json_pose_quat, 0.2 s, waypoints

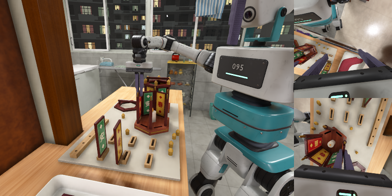R 457 -291 193, 0 0 -100, 89 -45 0, 7. L 330 200 455, 0 0 -100, 0 100 0, 128. Base. Camera 645 440 442, -28 -90 -34, -95 30 1
{"right": {"position": [0.457, -0.291, 0.193], "rotation": [0.000, 0.851, 0.526, 0.001], "gripper": 0.007}, "left": {"position": [0.330, 0.200, 0.455], "rotation": [0.000, -0.001, 1.000, 0.000], "gripper": 0.128}, "base": [0.000, 0.000, 0.000]}

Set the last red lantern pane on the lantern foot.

{"right": {"position": [0.457, -0.291, 0.187], "gripper": 0.000}}
